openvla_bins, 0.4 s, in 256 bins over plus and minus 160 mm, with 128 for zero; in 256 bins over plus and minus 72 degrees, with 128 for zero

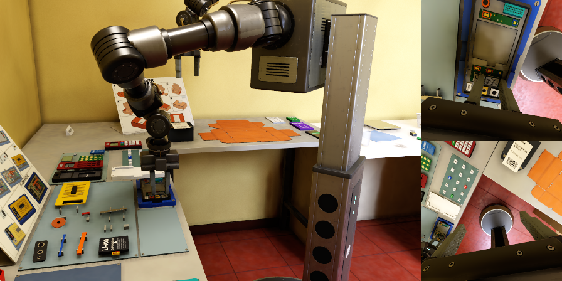R -93 -270 1492, -2 96 27, 54 -22 81, 110. L -155 151 1122, -2 96 27, 97 -4 22, 30. Base. Camera 476, 2 -96 -27

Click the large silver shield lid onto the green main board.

128 128 128 128 128 128 255 128 125 128 128 128 128 0 128 128 128
